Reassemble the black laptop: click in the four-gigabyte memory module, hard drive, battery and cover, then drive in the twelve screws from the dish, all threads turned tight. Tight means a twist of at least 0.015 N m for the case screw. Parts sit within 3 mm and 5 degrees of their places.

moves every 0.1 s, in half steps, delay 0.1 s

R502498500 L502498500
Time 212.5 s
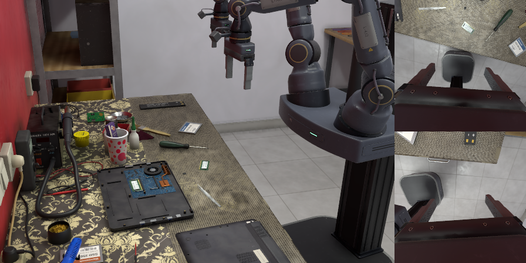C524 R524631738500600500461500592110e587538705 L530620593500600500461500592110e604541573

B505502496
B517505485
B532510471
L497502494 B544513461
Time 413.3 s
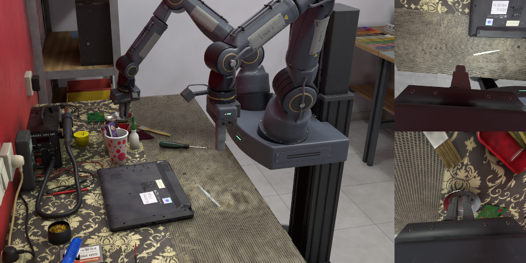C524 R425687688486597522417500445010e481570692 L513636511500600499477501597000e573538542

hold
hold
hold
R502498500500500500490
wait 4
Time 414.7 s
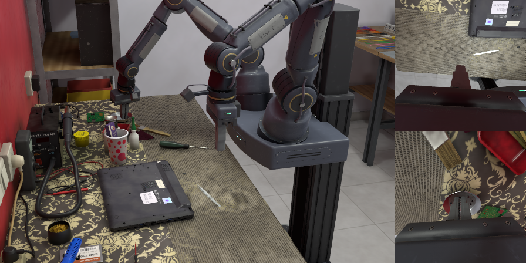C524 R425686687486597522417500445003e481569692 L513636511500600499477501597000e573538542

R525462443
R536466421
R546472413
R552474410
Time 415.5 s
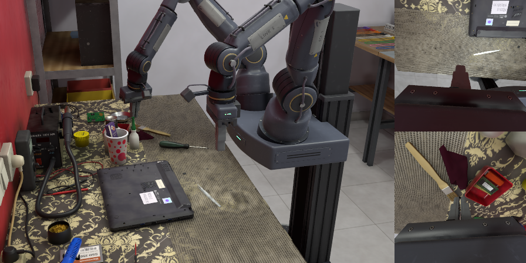C524 R442674654485596522417500445003e489557675 L513636511500600499477501597000e573538542

R552476410
R549478407
R543480406e503500455
R538484398
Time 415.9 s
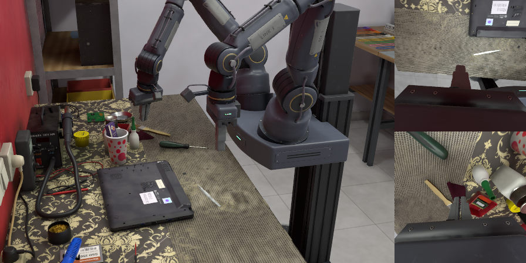C524 R453669634486596522417500445003e491555665 L513636511500600499477501597000e573538542

R530490398
R518500398
R505508396
R489516396
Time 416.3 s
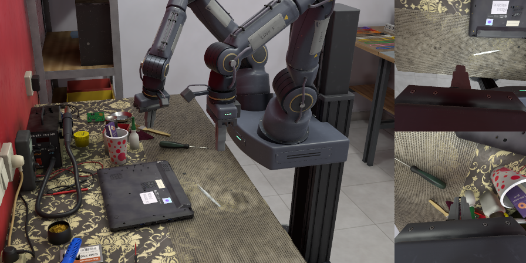C524 R458667611486597522417500445003e489559650 L513636511500600499477501597000e573538542

R477524400
R465532409
R455538414
R446544420
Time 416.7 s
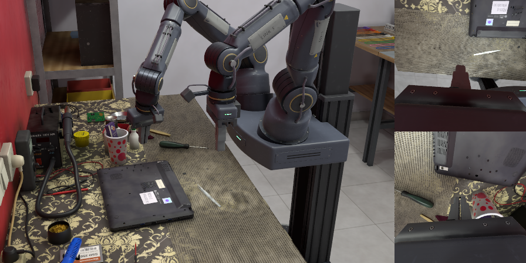C524 R452673590486596522417501445003e484573634 L513636510500600499477501597000e573538542

R445544428498500502500
R460536432
R484522442
R496516464
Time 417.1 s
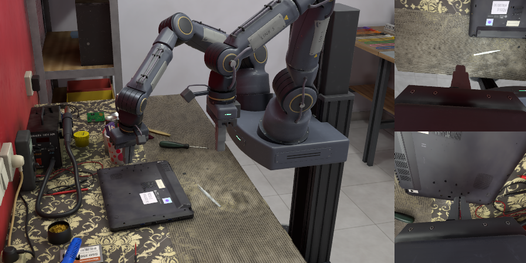C524 R442682574486597522416500445003e483590622 L513636510500600499477501597000e573538542

R498514490
R498512502
R500508502
R502504502
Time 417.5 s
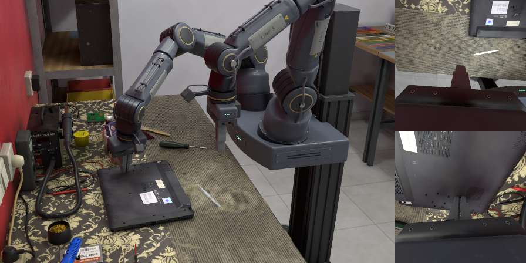C524 R442685571486597522417500445003e483592620 L513636511500600499477501597000e573538542

hold
hold
R500500502500500500510
R500500502500500500507
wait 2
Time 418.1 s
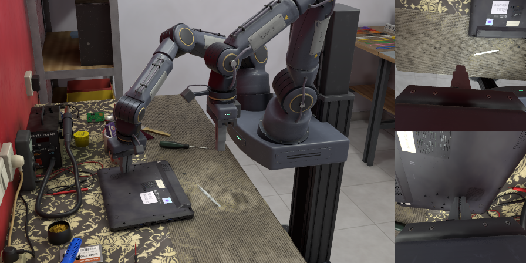C524 R442685571485596522417500445004e483593620 L513636510500600499477501597000e573538542

hold
hold
R502496502
hold
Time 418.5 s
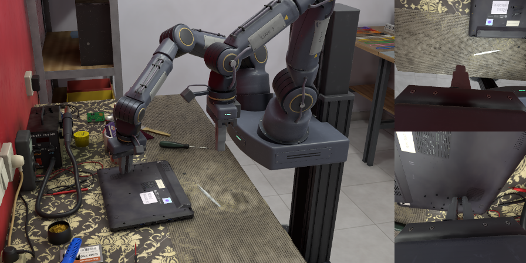C524 R442685571485596522416500445009e483593620 L513636510500600499477501597000e573538542

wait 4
R501498504
hold
hold
hold
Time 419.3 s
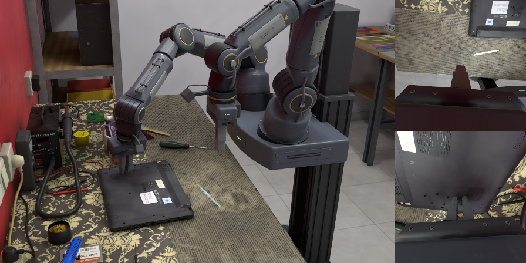C524 R442685571485596522417500445009e483592620 L513636510500600499477501597000e573538542

R500488502
R503476508
R515466532500504500500
R530460560502510500500
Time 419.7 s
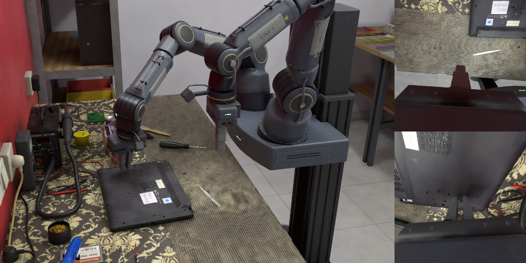C524 R443681574485596522416500446009e483588622 L513637510500600500477500597000e573538542

R544458582502516502500
R553460589505520503500
R554462594507522503500
R547466600506524501500e514438561
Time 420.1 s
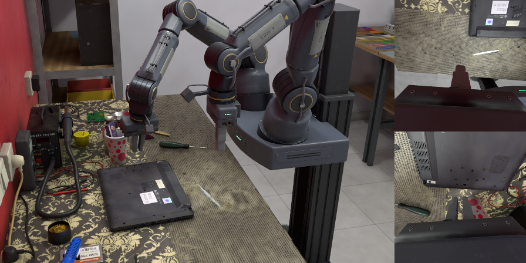C524 R453673592487595527410499457009e487570634 L513636510500600500477500597000e573538542

R538470607506528501500
R530474611506530501500
R523476612508530501500
R513480613508530501500
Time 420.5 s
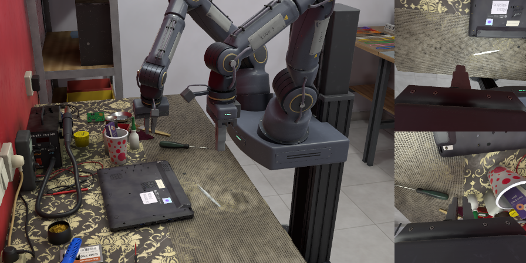C524 R460667614492594533403500477009e490559647 L513636510500600500477500597000e573538542

R501488615508532501500
R488494611508532501500
R475500607508532501500
R464506603508532499500
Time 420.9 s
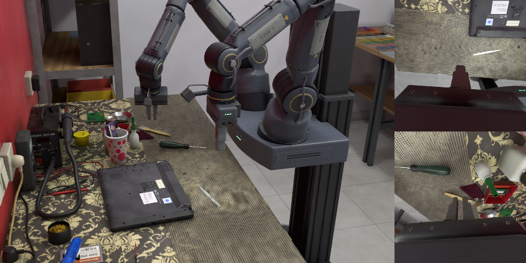C524 R458666639500592539400500501009e491555659 L513636511500600500477501597000e573538542

R453512597508530499500
R444518592508528499500
R437522583508528499500
R430526580508528499500
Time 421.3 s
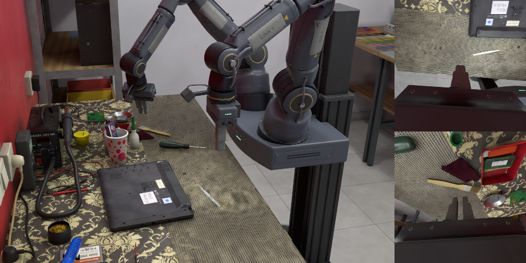C524 R446670658511590543403500523009e484561665 L513636511500600499477501597000e573538542

R425530571506524499500
R421532564506522499500
R420534556506520499500
R422540555504516499500
